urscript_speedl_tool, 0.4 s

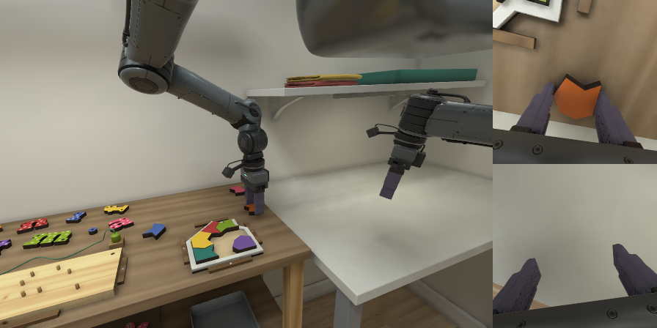R 383 266 607, -17 98 11, 57 0 82, 94. L 12 344 673, 0 100 0, -40 0 92, 53. Base. Camera 365, -1 29 96, 100 4 0

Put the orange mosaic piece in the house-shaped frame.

speedl(in_tool([0.000, 0.000, 0.000, 0.00, 0.00, 0.00]), a=5) # right
rq_move(0) # right
speedl(in_tool([0.001, 0.000, -0.025, 0.01, 0.00, 0.01]), a=5) # left
rq_move(137) # left
set_base([0.000, 0.000, 0.000])
